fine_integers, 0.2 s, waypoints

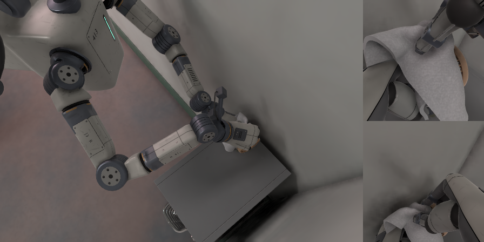R 562 -173 123, 16 42 -89, 98 -20 8, 0, tips 16 36 125, 16 54 126, 6 45 63, -10 43 56, -22 42 51. L 567 -192 16, 34 -69 -64, -92 -39 -7, 22, tips 15 -21 124, 15 -72 126, 6 -45 63, -10 -43 56, -22 -41 51. Camera 440 -467 855, -12 38 -92, 99 13 -7
56245,-17308,12261,-21927,-18248,-5905,0,1636,3579,12548,1610,5440,12637,620,4481,6281,-1050,4289,5581,-2199,4202,5084,56723,-19218,1635,20749,-14232,10313,2210,1474,-2123,12448,1475,-7173,12551,643,-4493,6278,-1047,-4256,5583,-2188,-4147,5116

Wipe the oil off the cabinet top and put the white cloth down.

55321,-17924,12050,-21383,-19879,-6302,0,2029,7915,10190,2511,1285,10049,620,4461,6254,-1072,4322,5559,-2157,4199,5084,56724,-19216,1619,20756,-14240,10321,705,1775,-5556,11300,1973,-3877,11320,643,-4494,6269,-1069,-4284,5543,-2110,-4057,5199
